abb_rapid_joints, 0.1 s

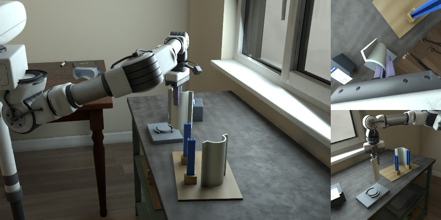R joints 26 110 -87 92 -69 92 105, 726 205 177, 0 0 -100, -61 -79 1, 5. Torso joints 531. Base. Camera 447 -991 609, 18 92 -36, 98 -19 0
MoveAbsJ [25.5,110.4,-87.5,92.4,-69.3,91.8,105.0], vmax, fine, tool0;
g_MoveTo 4.7;
Set_torso [530.6];
Set_base [0.0,0.0,0.0];

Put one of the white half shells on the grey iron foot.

MoveAbsJ [22.9,111.2,-87.4,94.0,-68.4,91.2,131.7], vmax, fine, tool0;
g_MoveTo 0.0;
Set_torso [528.7];
Set_base [0.0,0.1,0.0];
